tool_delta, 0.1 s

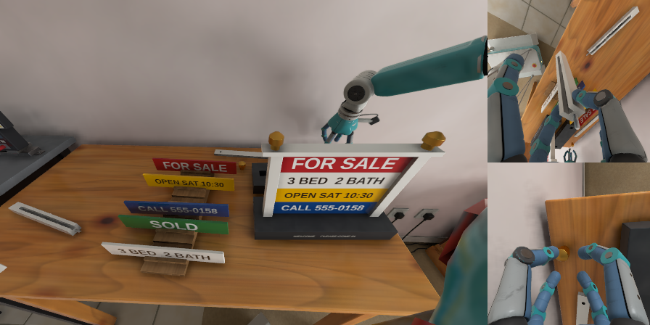R 322 354 531, 5 97 24, -77 19 -61, 37, tips 0 -26 123, 25 0 123, 0 25 123, -25 0 123. L -387 90 92, 6 98 18, -96 1 30, 17, tips 0 15 123, 75 0 122, 0 -16 124, -75 0 122. Base. Head -34 40. Camera 423, 0 65 76, 100 0 0

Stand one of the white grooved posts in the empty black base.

R490499506499498494501t500500500i501500500m500500500r499500500 L500500500500500500485t500488494i500500500m500518491r500500500 B500500500 E500500
